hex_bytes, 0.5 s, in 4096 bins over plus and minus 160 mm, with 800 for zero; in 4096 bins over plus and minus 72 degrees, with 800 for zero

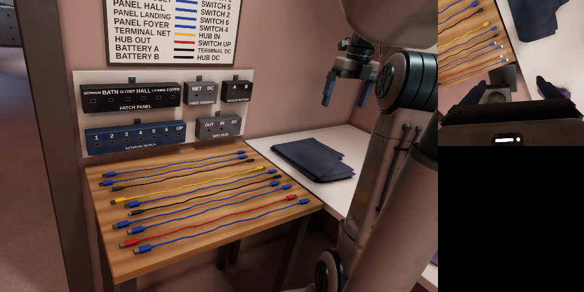R 384 208 771, 0 100 0, 97 0 23, 110. Base. Camera 555, 5 45 89, 99 -11 0

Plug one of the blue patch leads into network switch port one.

80080080080080080000080180099A
